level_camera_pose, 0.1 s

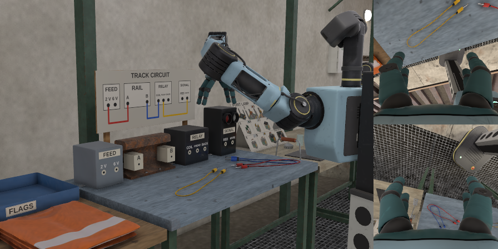R 766 250 1799, 0 100 0, -43 0 -90, 112, tips 19 -66 131, 19 66 131, -19 66 131, -19 -66 131. L 113 140 1574, 0 100 0, 87 0 48, 112, tips 19 66 131, 19 -66 131, -19 -66 131, -19 66 131. Base. Camera 467, 0 14 99, 100 0 0
R691562700500600500457500410112t500500500i500500500m500500500r500500500 L528535643500600500587500548112t500500500i500500500m500500500r500500500 B500500500

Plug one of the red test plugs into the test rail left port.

R691562699500600500457500410112 L527535643500600500587500548112 B539498524
